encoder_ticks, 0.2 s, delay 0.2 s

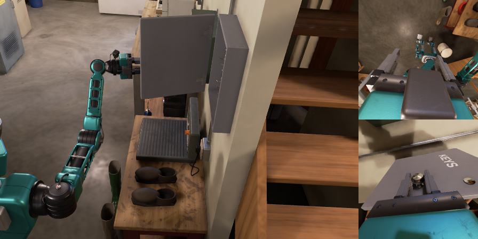R joints 83 4 1 60 103 80 -55, 591 -462 824, 23 -97 0, 0 0 100, 33. L joints 166 18 -145 61 -26 115 -159, 381 225 829, 0 0 -100, 0 -100 0, 94. Torso joints 269. Camera -560 -559 1464, 78 -3 -62, 1 -100 7
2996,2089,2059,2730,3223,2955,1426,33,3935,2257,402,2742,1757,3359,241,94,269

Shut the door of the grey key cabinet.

2975,2090,2065,2783,3224,2961,1395,0,3936,2257,402,2742,1757,3359,241,94,268
